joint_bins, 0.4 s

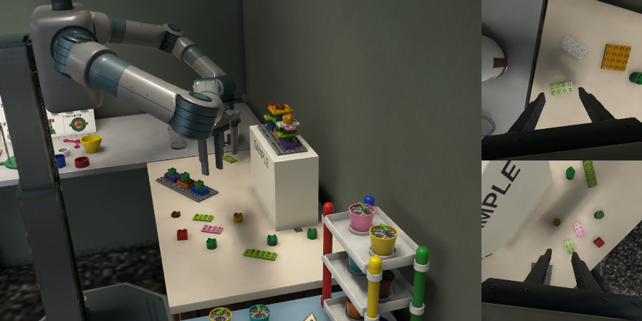R joints 68 54 -89 132 69 -86 -40, 431 -249 178, 0 0 -100, -88 -47 0, 48. L joints 74 32 -107 92 -106 66 -96, 589 176 56, -1 0 -100, 32 -95 0, 80. Torso joints 862. Base. Camera 109 -1808 911, 24 88 -41, 96 -28 -5

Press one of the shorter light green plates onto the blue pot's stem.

128 128 128 128 128 128 128 96 127 128 128 127 128 127 129 160 128 128 128 128
